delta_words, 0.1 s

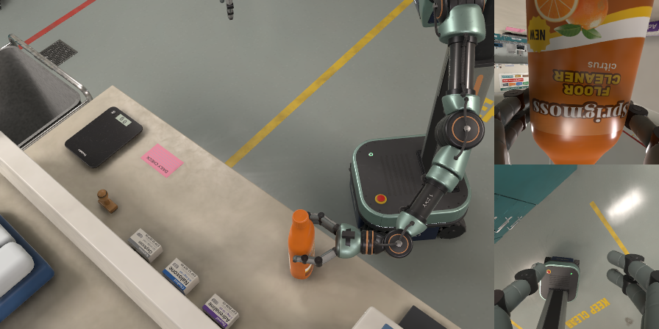R -170 1103 1466, -3 100 1, -21 -2 98, 69, tips 0 -44 145, 12 43 146, -12 43 146. L 15 1239 691, -99 4 15, -15 4 -99, 89, tips 0 57 146, 12 -49 147, -12 -50 147. Camera 1378, -8 80 60, 100 10 0

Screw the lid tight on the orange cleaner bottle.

R right 0 tipaway 0t500500500i500500500m500500500 L near 1 close 1t500502500i500499501m500499500
